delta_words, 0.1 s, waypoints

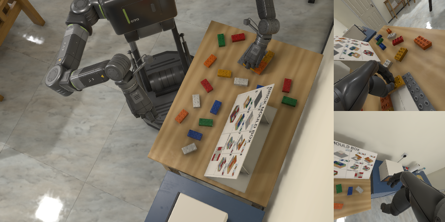R -271 1353 496, 0 100 0, 51 0 -86, 54, tips 15 12 124, 23 81 125, 6 81 125, -10 40 66, -22 39 59. L 136 1757 855, 0 100 0, 61 0 79, 1, tips 16 -39 123, 23 -53 125, 6 -55 125, -10 -40 65, -21 -39 59. Base. Camera 1801, -14 93 34, 99 15 0

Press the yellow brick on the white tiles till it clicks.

R away 1 tipaway 0 close 1t500500500i500500500m500500500r500500500l500500500 L right 1 down 18 away 3 tipaway 0 close 1t501486495i499506498m499506497r500500498l501500497 B500500500
